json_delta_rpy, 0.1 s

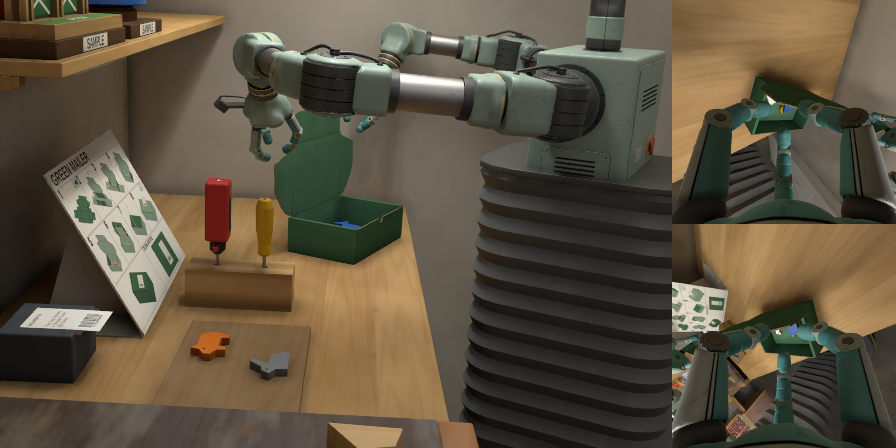R 629 -239 1103, 16 55 -82, -76 -46 -46, 38, tips 0 -27 146, 23 13 146, -24 14 147. L 622 150 1100, 18 -54 -82, 78 -43 46, 35, tips 0 27 146, 22 -13 145, -21 -13 145. Base. Camera -312 1636 1438, 45 -85 -27, -88 -48 5

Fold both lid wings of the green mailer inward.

{"left": {"thumb": {"thumb_x": 0.0, "thumb_y": 1.2, "thumb_z": 0.8}, "index": {"index_x": 2.7, "index_y": -0.9, "index_z": 2.0}, "middle": {"middle_x": -2.7, "middle_y": -1.9, "middle_z": 1.9}}}
